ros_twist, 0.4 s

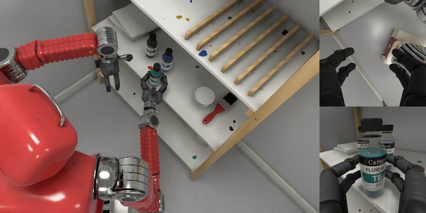R 621 -321 66, 100 -9 -2, -9 -100 0, 43, tips 18 -29 146, 18 30 146, -18 30 146, -18 -30 146. L 520 -130 180, 0 0 -100, -95 -30 0, 76, tips 18 46 147, 18 -46 147, -18 -46 147, -18 46 147. Camera -58 -247 1145, 44 -8 -90, 3 -99 11

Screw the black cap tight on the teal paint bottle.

right_twist: {linear: {x: -0.006, y: 0.008, z: 0.015}, angular: {x: 0.01, y: -0.01, z: 0.01}}
right_gripper: {position: 0.028}
right_thumb: {thumb_x: 0.000, thumb_y: 0.000, thumb_z: 0.000}
right_index: {index_x: 0.000, index_y: 0.000, index_z: 0.000}
right_middle: {middle_x: 0.000, middle_y: 0.000, middle_z: 0.000}
right_ring: {ring_x: 0.000, ring_y: 0.000, ring_z: 0.000}
left_twist: {linear: {x: 0.000, y: -0.001, z: 0.000}, angular: {x: 0.00, y: 0.00, z: 0.83}}
left_gripper: {position: 0.061}
left_thumb: {thumb_x: 0.000, thumb_y: -0.022, thumb_z: 0.000}
left_index: {index_x: 0.000, index_y: 0.024, index_z: 0.000}
left_middle: {middle_x: 0.000, middle_y: 0.024, middle_z: 0.000}
left_ring: {ring_x: 0.000, ring_y: -0.024, ring_z: 0.000}
